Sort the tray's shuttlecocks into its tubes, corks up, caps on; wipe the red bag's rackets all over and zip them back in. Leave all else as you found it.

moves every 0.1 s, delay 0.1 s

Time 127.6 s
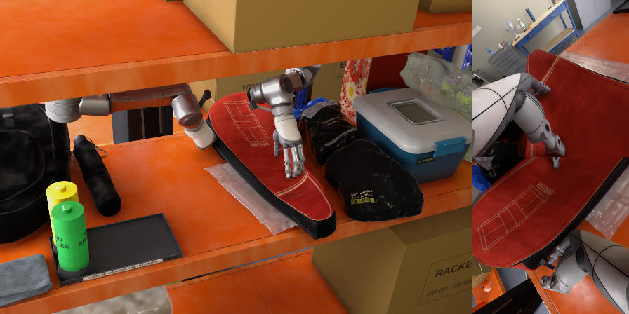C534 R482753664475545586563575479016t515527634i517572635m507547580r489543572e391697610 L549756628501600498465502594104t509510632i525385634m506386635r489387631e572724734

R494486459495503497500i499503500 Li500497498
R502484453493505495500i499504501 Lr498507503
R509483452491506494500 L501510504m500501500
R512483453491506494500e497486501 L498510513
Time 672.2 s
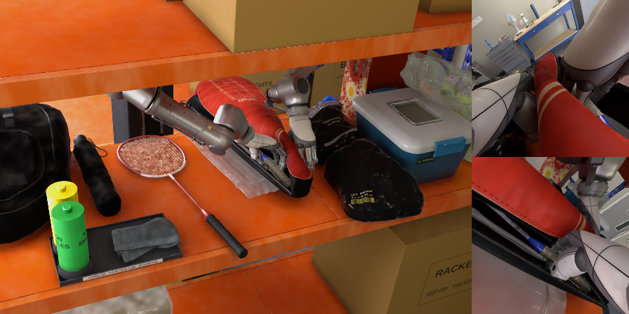C534 R535759623514599492589491544018t521562627i523596637m504596637r488597632e428676607 L558757629493600496462501593080t510500634i522406636m506401635r489407632e583696739

Rt501519488i500480499r500497500
Rt501520487m503493498r500496500
Rt501519488
Rt501518489i501481499m503494498r500497500
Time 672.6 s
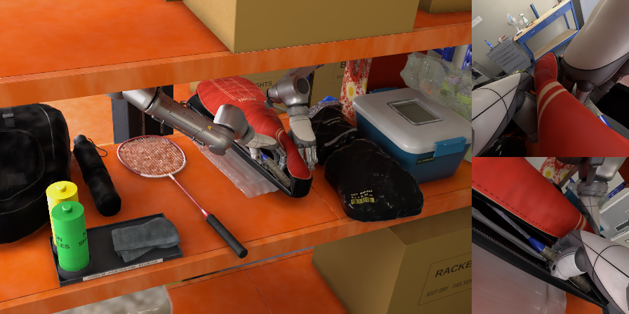C534 R535759623514599492589491544018t521562627i523596637m504595637r488596632e428676607 L558757629493600496462501593080t510500634i522406636m506401635r489407632e583696739

Rt501517490i501482499
Rt501517490i501483499m503495498
Rt501517490r500496499
Rt501515491i501484499
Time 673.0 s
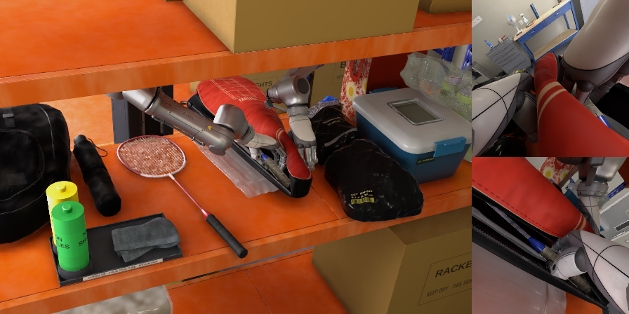C534 R535759623514599492589491544018t521562628i523596636m504595637r488596632e428676607 L558757629493600496462501593080t510500634i522406636m506401635r489407632e583696739

Rt500514492i501485500m503496498
Rt500513493i501486500r500498500
Rt500512494
Rt500511494i501487500m503497498
